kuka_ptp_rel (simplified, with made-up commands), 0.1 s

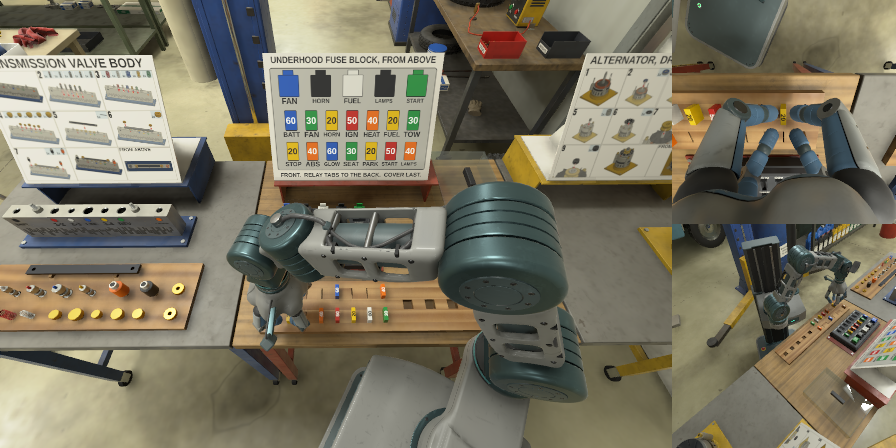R joints 2 -105 25 96 0 59 29, 134 391 68, 0 0 -100, 27 96 0, 29, tips 0 -24 157, 24 0 157, 0 24 157, -24 0 157. Torso joints 574. Base. Head 29 54. Camera 4 198 676, 51 28 -81, 48 -88 0

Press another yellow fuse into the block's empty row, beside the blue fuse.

PTP_REL {A1 0.03, A2 -0.05, A3 0.68, A4 0.38, A5 0.03, A6 -1.05, A7 -0.25}
